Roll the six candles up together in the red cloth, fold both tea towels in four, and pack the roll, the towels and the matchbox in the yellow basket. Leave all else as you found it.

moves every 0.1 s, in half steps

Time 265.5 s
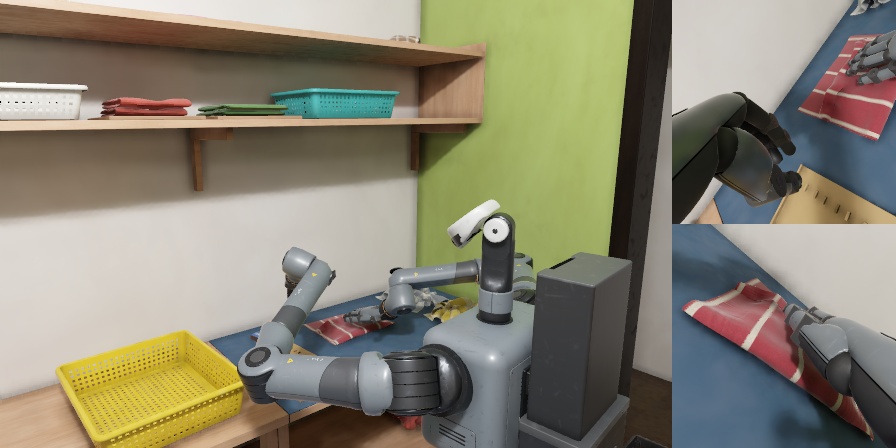C512 R522668611486598517441478578028t558603574i533643596m506652602r478644597e631606591 L475633580499600509517509402018t517471624i525436625m506436624r486436621e467621469

R492490511489500492500
R492488511489500492500e485490503
R492488511489500492500
R492490510489500492500
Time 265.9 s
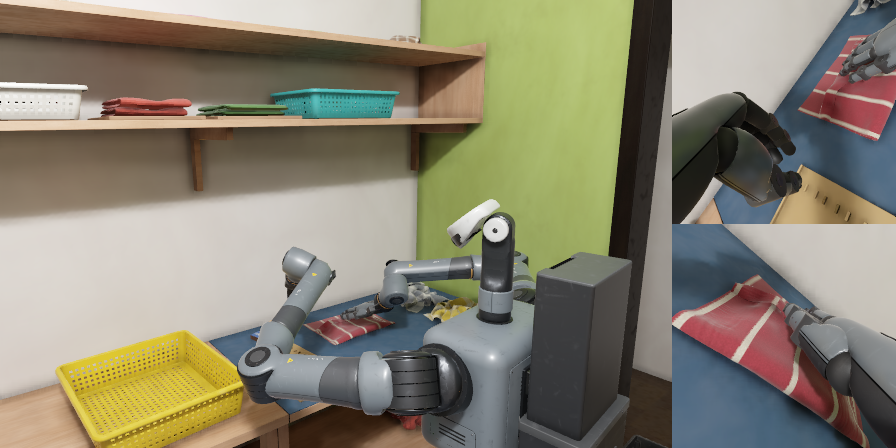C512 R521665613493599509440488579028t558603574i533643596m506652602r478644597e628605591 L475633580499600509517509402018t517471624i525436625m506436624r486436621e467621469

R493494508489500492500
R492494510489500492500
R492494511489500492500
R492496511489500492500
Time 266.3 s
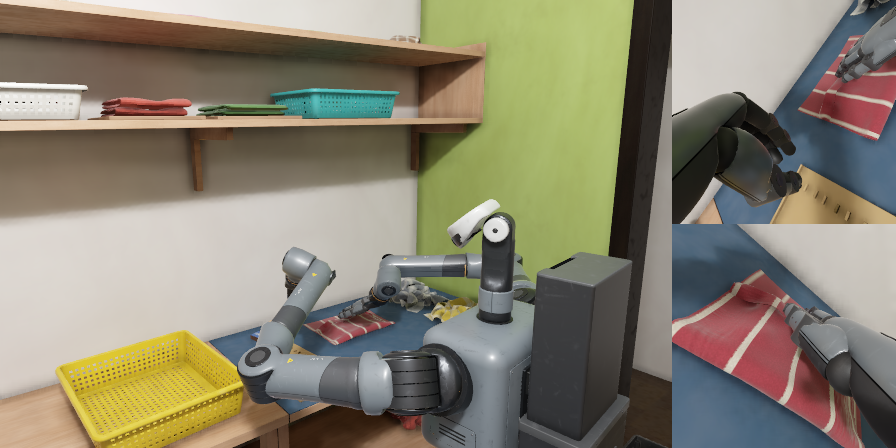C512 R519664615500600500439500579028t558603574i533643596m506652602r478644597e624606592 L475633580499600509517509402018t517471624i525436625m506436624r486436621e467621469

R491496513489500492500
R487498516490500492500
R486500517492500493500
R486502517
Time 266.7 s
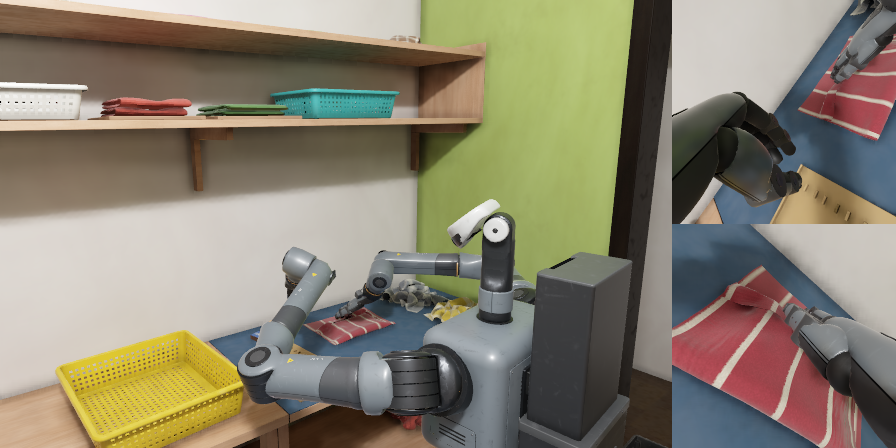C512 R517664618506600493439509579028t558603574i533643596m506652602r478644597e618607593 L475633580499600509517509402018t517471624i525436625m506436624r486436621e467621469

R488502518498500499500
R488500518
R487500516
R490500515
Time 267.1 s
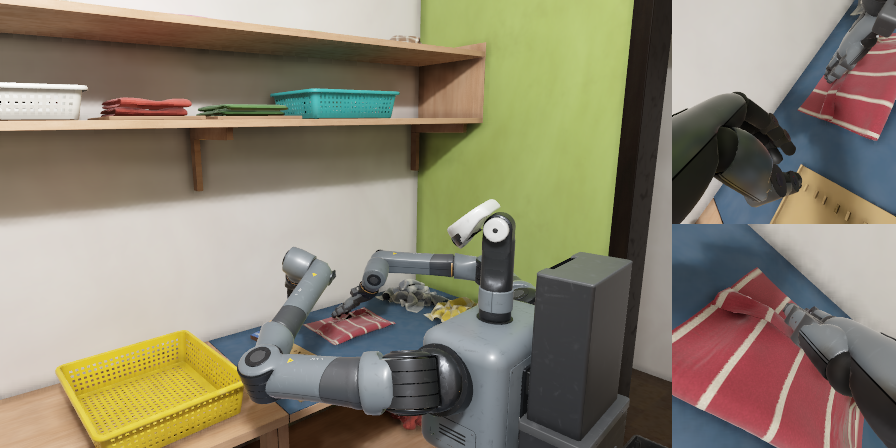C512 R514664622506599492439511579028t558603574i533643596m506652602r478644597e614608593 L475633580499600509517509402018t517471624i525436625m506436624r486436621e467621469

R492500510
R495500504
hold
hold
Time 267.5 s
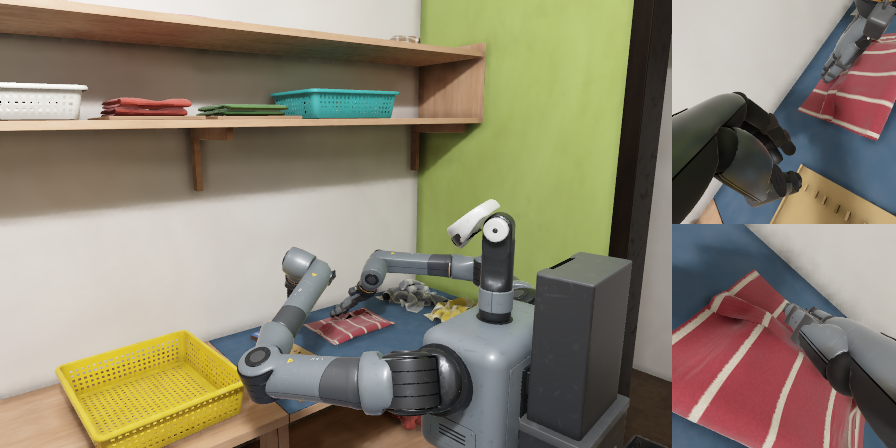C512 R513664623506599492439510579028t558603574i533643596m506652602r478644597e613608593 L475633580499600509517509402018t517471624i525436625m506436624r486436621e467621469

R503486499505502503500
R504472493511502508500
R507468474517500514500
R511472456521500516500
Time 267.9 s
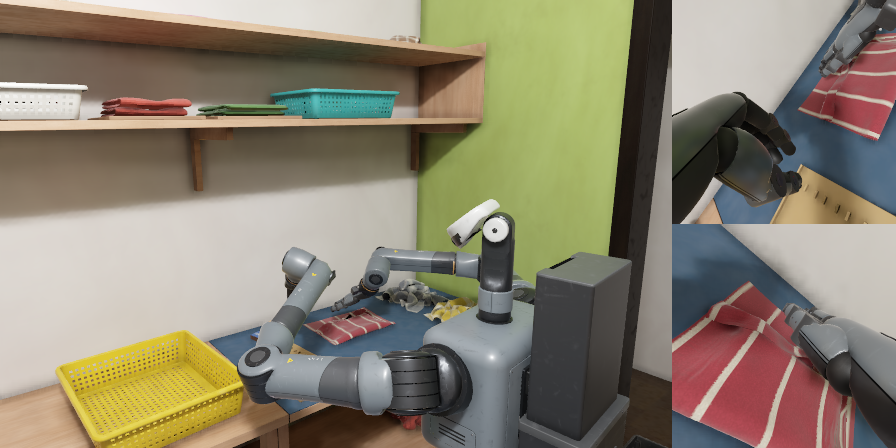C512 R513660621500600500440500580028t558603574i533643596m506652602r478644597e617606593 L475633581499600509517509402018t517471624i525436625m506436624r486436621e467621469

R513484443519500515500
R512498436517500514500
R512512436517500511500
R510518437515500510500
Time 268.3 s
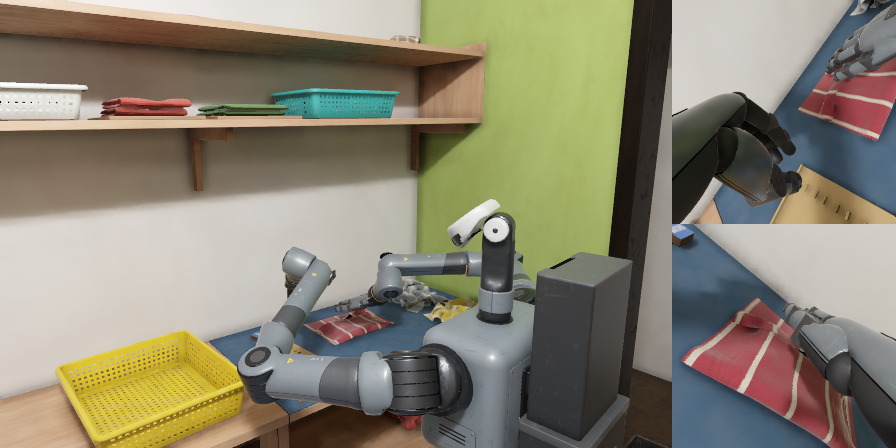C512 R516659608489598514441482579028t558603574i533643596m506652602r478644597e625604592 L475633580499600509517509402018t517471624i525436625m506436624r486436621e467621469

R509524439513500509500
R507528442513498509500
R504526455510498508500
R504520468507500504500
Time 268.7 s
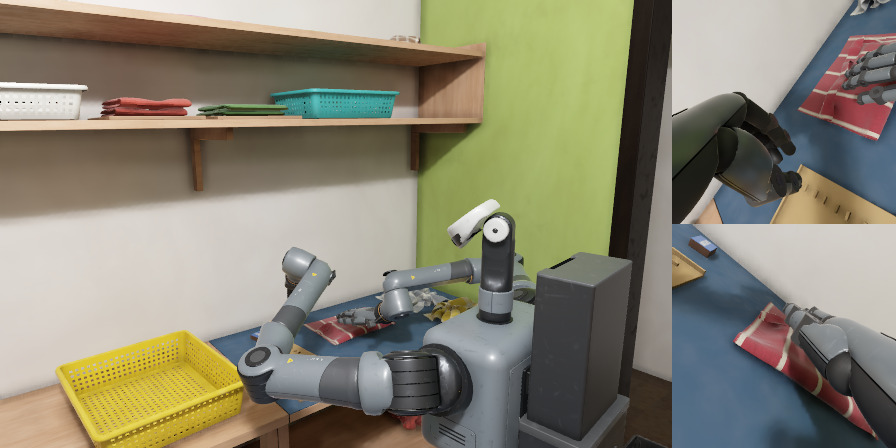C512 R517663597482596523442471576028t558603574i533643596m506652602r478644597e625606592 L475633580499600509517509402018t517471624i525436625m506436624r486436621e467621469

R502510483
R500502496
hold
hold
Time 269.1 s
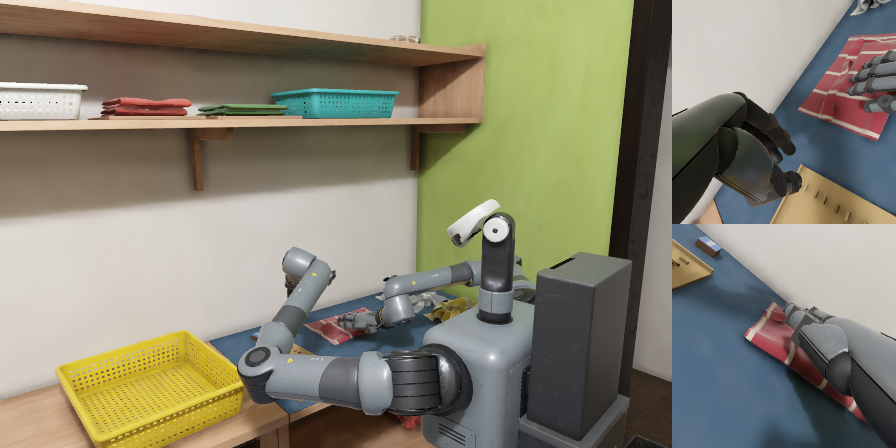C512 R517665594481595525442469576028t558603574i533643596m506652602r478644597e624607592 L475633580499600509517509402018t517471624i525436625m506436624r486436621e467621469

R499492511498500499500
R497482521495500497500
R498470533491500495500
R497464542490500492500
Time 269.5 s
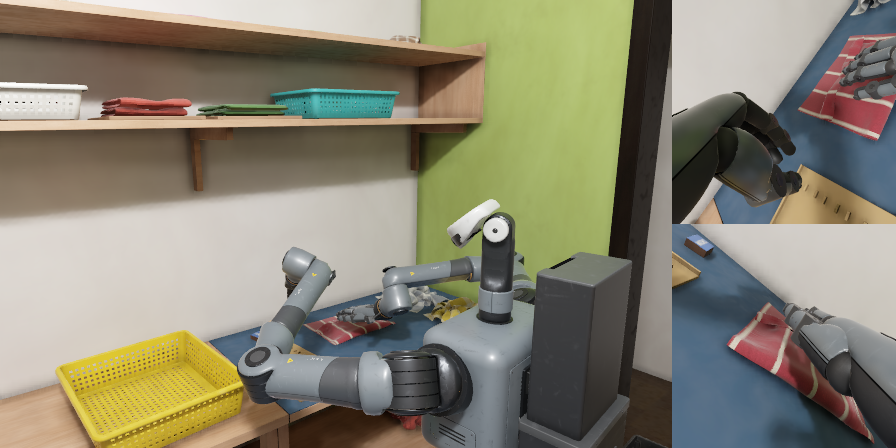C512 R517661600484597520441474577028t558603574i533643596m506652602r478644597e625605592 L475633580499600509517509402018t517471624i525436625m506436624r486436621e467621469

R496462548490500492500
R494464549489500492500
R493468551489500492500
R489474553489500492500
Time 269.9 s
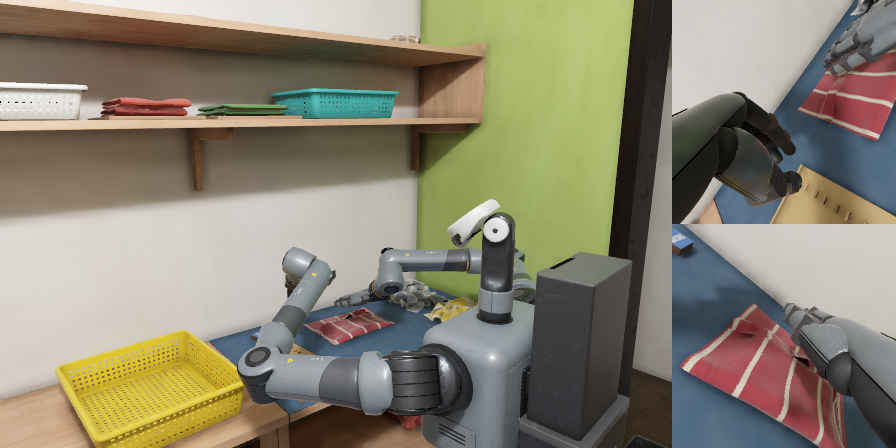C512 R516653611491599512440485579028t558603574i533643596m506652602r478644597e625602592 L475633580499600509517509402018t517471624i525436625m506436624r486436621e467621469

R485480556487500491500
R484484555487500491500
R487488545489500492500
R492494532491500495500
